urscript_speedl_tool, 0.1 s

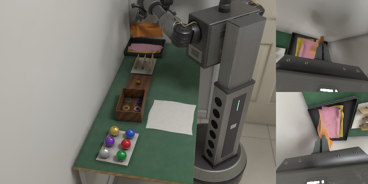R 117 905 2002, -26 93 27, -20 22 -96, 3. L -57 907 2037, -51 81 29, 19 -22 96, 3. Base. Camera 1120, -2 61 79, 100 4 0

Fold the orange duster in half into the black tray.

speedl(in_tool([-0.007, -0.064, 0.055, 0.17, 0.01, -0.05]), a=5) # right
rq_move(243) # right
speedl(in_tool([-0.009, 0.071, 0.054, -0.10, 0.00, -0.03]), a=5) # left
rq_move(245) # left
set_base([0.000, 0.000, 0.00])
